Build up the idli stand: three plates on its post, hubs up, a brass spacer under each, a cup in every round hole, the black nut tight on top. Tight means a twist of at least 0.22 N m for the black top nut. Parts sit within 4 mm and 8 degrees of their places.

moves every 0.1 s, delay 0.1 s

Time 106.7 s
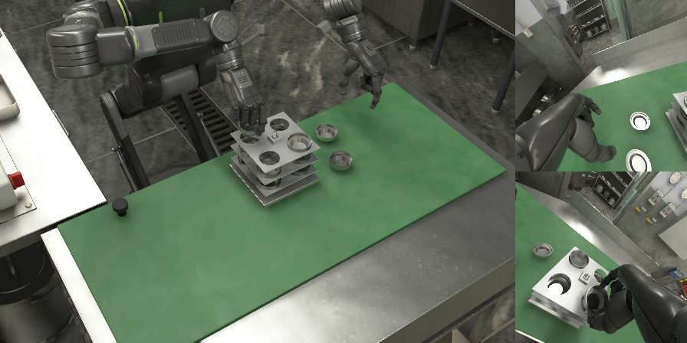C546 R497729508500600500554500416036t515512624i516579625m506545564r490542557l478541552e412671494 L561730534487598483421500561044t515494624i515413625m506457574r490460566l479461560e575701630

R496499499
hold
hold
hold
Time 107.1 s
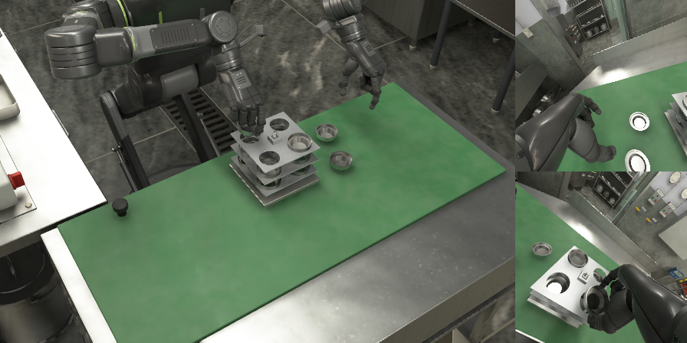C546 R496729508500600500554500416036t515512624i516579625m506545564r490542557l478541552e412671494 L561730534487598483421500561044t515494624i515413625m506457574r490460566l479461560e575701630

R500505500
R500512500
R499515500
R499513500t501506500i500495500
R499507500t500502500i500498500e501500500
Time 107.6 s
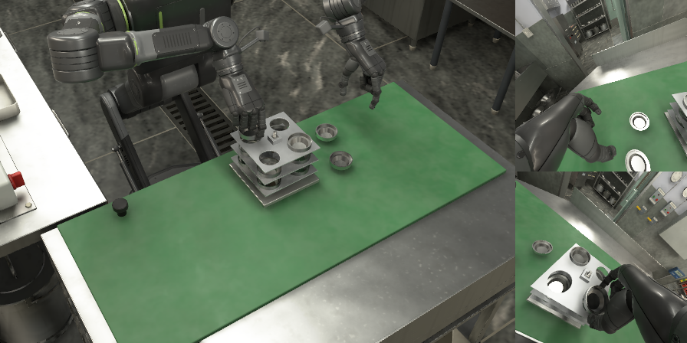C546 R497733508500600500554500416036t515512624i516579625m506545564r490542557l478541552e413674493 L561730534487598483421500561044t515494624i515413625m506457574r490460566l479461560e575701630

R499503500t500499500i500501500 L498499501
Rt500498500i500501500 L496502502
R498500501t500498500i500502500 L493507503
Rt500497500i500502500 L487514504502501499500
